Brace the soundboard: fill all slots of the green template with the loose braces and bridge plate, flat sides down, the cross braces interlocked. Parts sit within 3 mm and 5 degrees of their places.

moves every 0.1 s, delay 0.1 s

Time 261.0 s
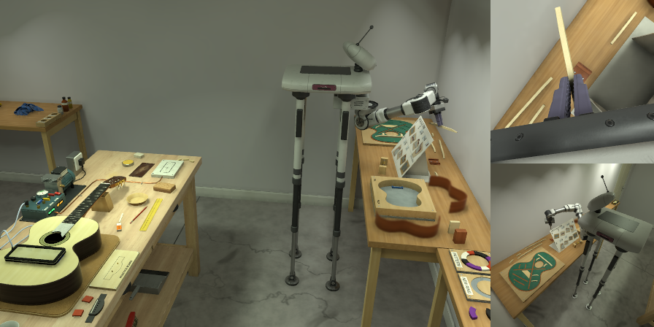C525 R800751922524589461423493437007e742698863

R505504559501492499500
R504504559501491500500
R502505559501491500500
R500505559501491500500
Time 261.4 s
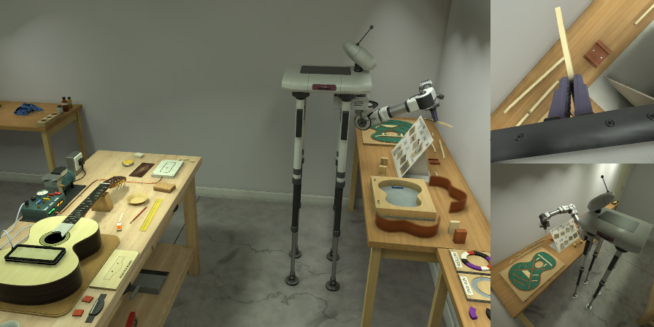C525 R802752946529589465430494428007e753697879

R499506559501491499500e520507543
R498505559501491499500e517508544
R496506558501490499500e514507544
R494506558501490499500e511506545
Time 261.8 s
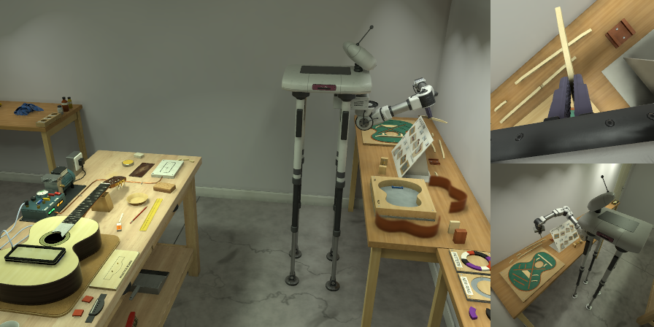C525 R802755969533589470440495420007e761700897

R492506558500490499500
R491507558500490499500
R489507558501490499500
R488508558501489499500
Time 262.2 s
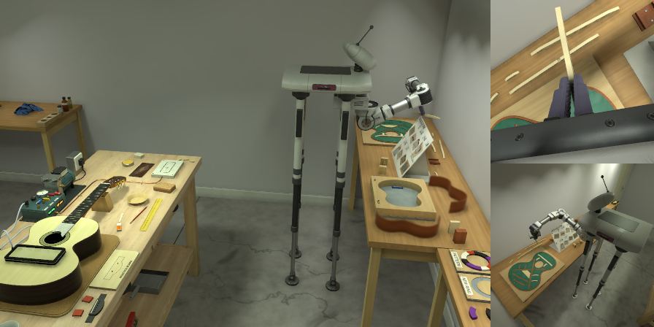C525 R798757993538589474451496413007e764702915

R487508557501489499500
R486509557501489499500
R485510556501490499500
R484511556501489499500
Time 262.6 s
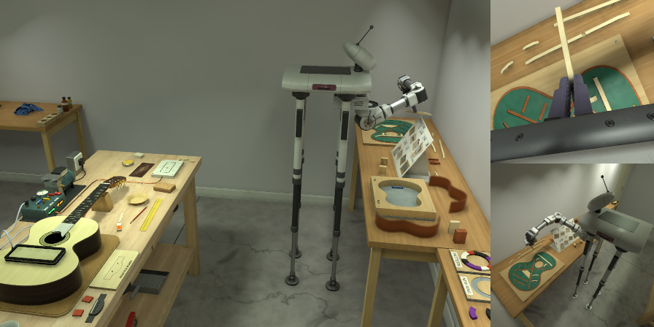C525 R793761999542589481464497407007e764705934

R483512556501489499500
R482513555501489499500
R482515554501489499500
R481517554501489499500
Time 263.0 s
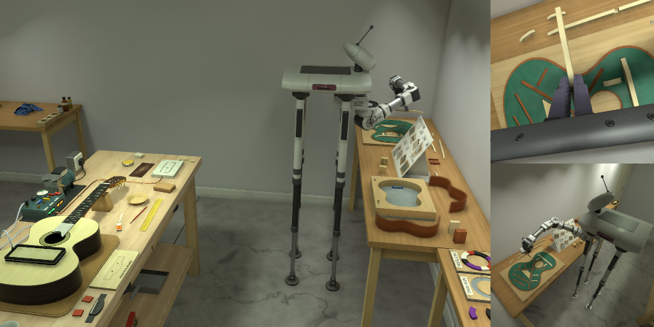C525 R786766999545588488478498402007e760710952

R481519553501489499500
R480521552501489499500
R480525549501490499500
R480528548501490499500
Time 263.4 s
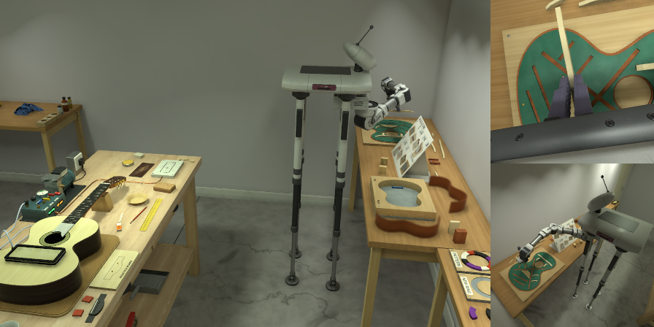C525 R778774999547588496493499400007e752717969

R482535543501491499500
R483539538501492499500
R487541528501494499500
R491539520501496499500
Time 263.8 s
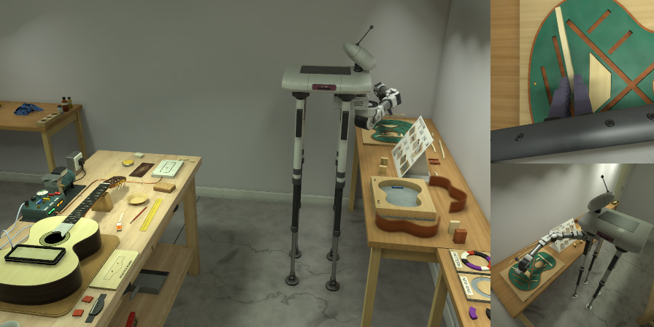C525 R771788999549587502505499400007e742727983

R496533510
R498526505500498500500
R500514501
hold
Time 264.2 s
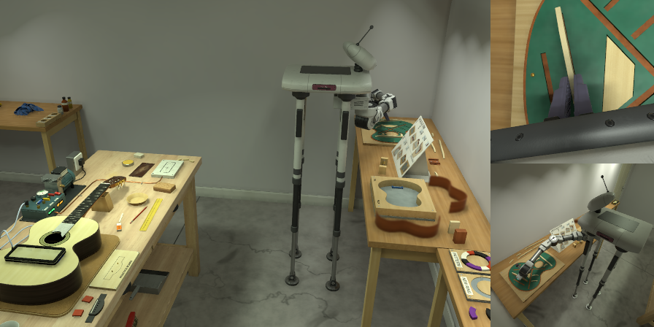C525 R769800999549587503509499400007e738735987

hold
hold
R501503500
R501507500500501501500
R501509500
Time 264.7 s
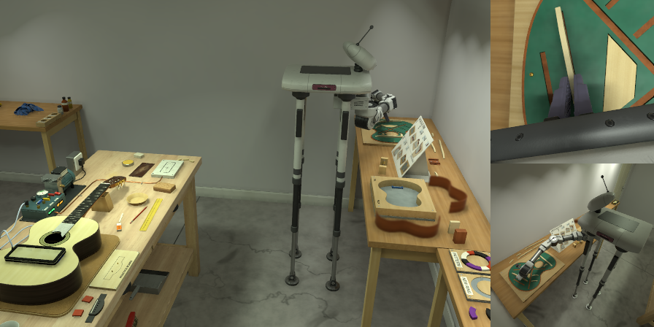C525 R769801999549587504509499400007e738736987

R500507500
hold
hold
hold
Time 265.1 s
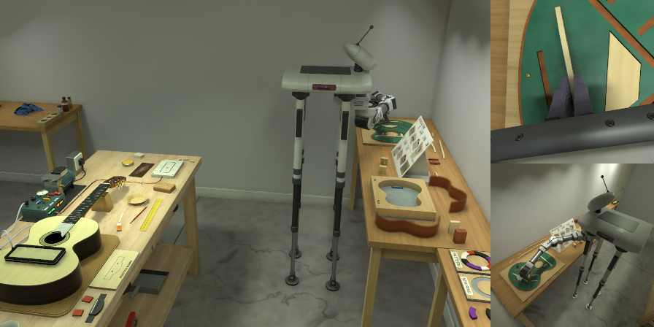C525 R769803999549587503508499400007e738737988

R500501500500500500511
hold
hold
hold
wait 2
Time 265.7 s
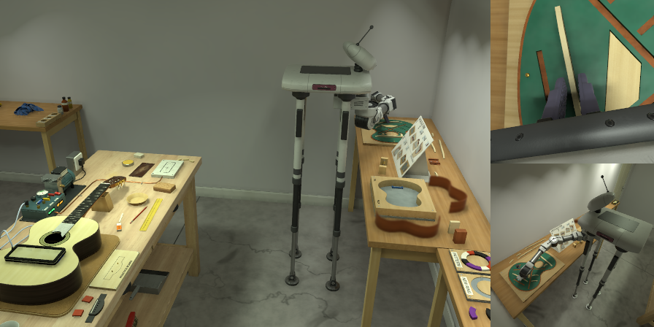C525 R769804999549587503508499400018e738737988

R500495500
R500486500
R502475496500498500500
R505467490500496501500
R512467480500491501500
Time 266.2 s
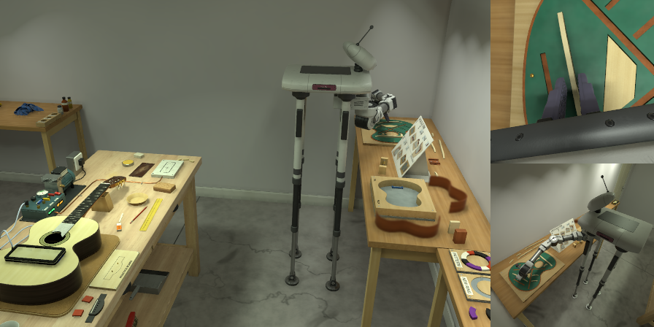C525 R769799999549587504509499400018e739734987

R520473468500486501500
R525481460500483501500
R526484459501481501500
R525484461501481501500
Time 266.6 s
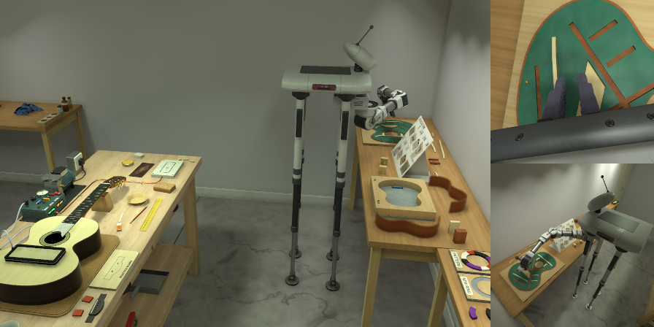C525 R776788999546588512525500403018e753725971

R525482462500481502500
R525479464500481502500
R525475466501481501500
R524470469501481501500
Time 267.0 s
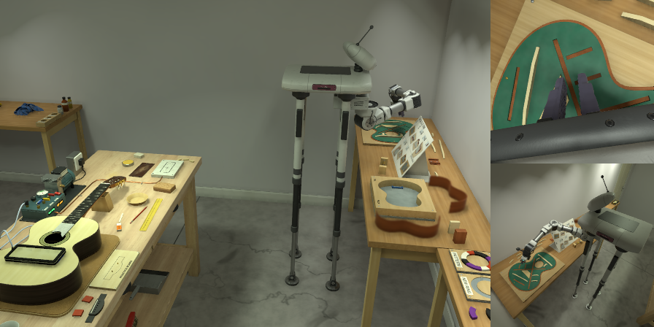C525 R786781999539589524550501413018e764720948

R523465472501482501500
R521464477501483501500
R518465482501485501500
R514469488501489501500
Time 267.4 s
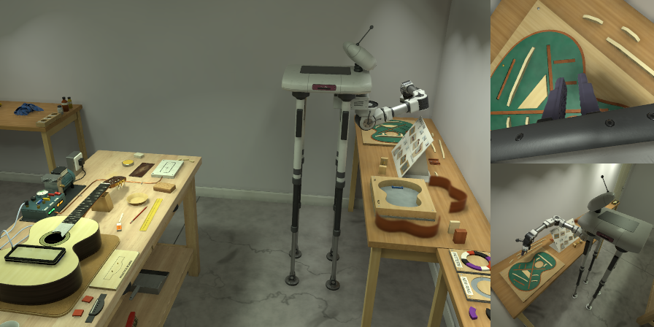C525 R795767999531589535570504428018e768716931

R510475492501492500500
R505484496501495500500
hold
R501499499
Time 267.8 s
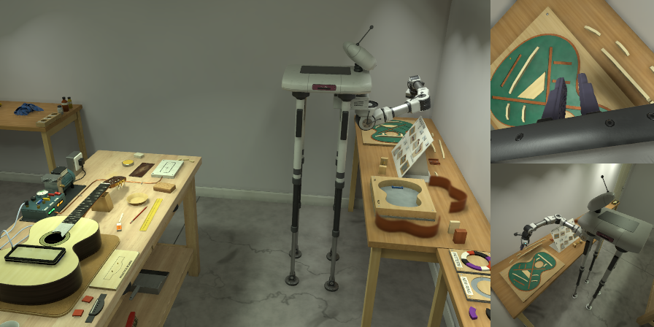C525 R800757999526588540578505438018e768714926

hold
hold
B500499499
B499496493
B497489480
